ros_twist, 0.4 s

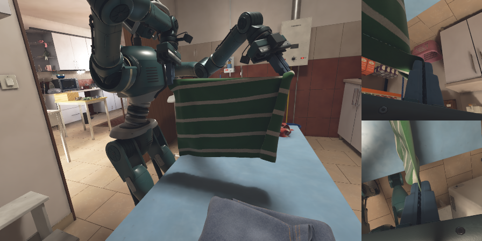R 275 -174 1145, 11 -31 -95, 1 -95 31, 2. L 638 -160 1146, 50 -35 -79, 72 68 16, 2. Base. Camera 574 -763 1172, -40 88 -25, 91 40 -8

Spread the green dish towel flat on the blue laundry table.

right_twist: {linear: {x: 0.000, y: 0.000, z: 0.000}, angular: {x: 0.00, y: 0.00, z: 0.00}}
right_gripper: {position: 0.000}
left_twist: {linear: {x: 0.000, y: 0.000, z: 0.000}, angular: {x: 0.00, y: 0.00, z: 0.00}}
left_gripper: {position: 0.000}
cmd_vel: {linear: {x: 0.000, y: 0.000}, angular: {z: 0.000}}
